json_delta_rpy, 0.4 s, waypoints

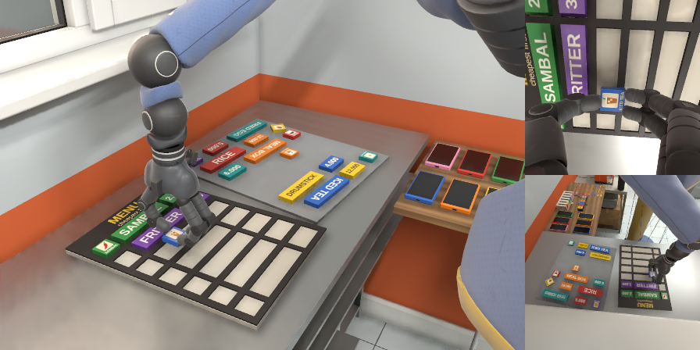R 411 -678 52, 0 -5 -100, -69 72 -4, 32, tips 0 -28 159, 15 27 160, -15 27 160. Base. Camera 494 177 661, -26 -83 -49, -95 30 0

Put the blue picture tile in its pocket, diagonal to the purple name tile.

{"arm": {"position": {"x": 52.6, "y": 37.0, "z": -1.7}, "rotation": {"roll": -0.6, "pitch": 0.0, "yaw": 0.6}, "grip": 0.11, "thumb": {"thumb_x": 0.0, "thumb_y": 5.8, "thumb_z": -2.4}, "index": {"index_x": 0.0, "index_y": -3.7, "index_z": -1.4}, "middle": {"middle_x": 0.0, "middle_y": -4.4, "middle_z": -1.6}}}
